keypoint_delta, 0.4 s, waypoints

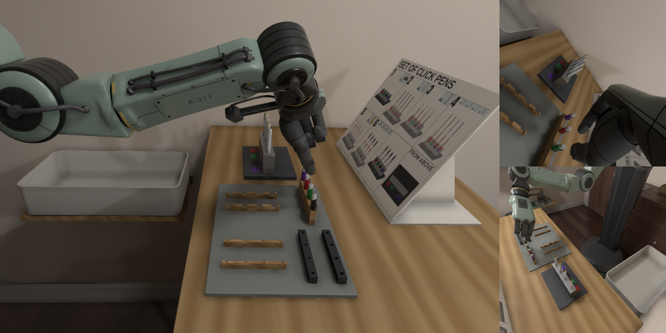R 123 283 620, 36 93 5, 6 -8 100, 8, tips 19 37 149, 21 75 150, 8 52 90, -14 48 80. Camera 1225, 1 43 90, 100 -3 0

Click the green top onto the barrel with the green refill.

R517510458484505517480504508t500500500i500500500m500500500r500500500
